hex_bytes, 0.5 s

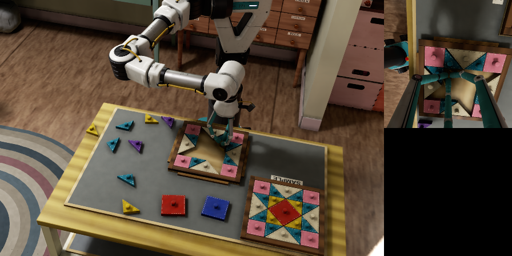R 162 1132 1125, 0 100 1, -60 1 -80, 4, tips 0 -6 199, 7 7 199, -7 5 200. Base. Camera 1992, 3 69 72, 100 -5 0

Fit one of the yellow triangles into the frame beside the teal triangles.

800800800800800800DBF8006AB8469448B78666A88C6866800800800
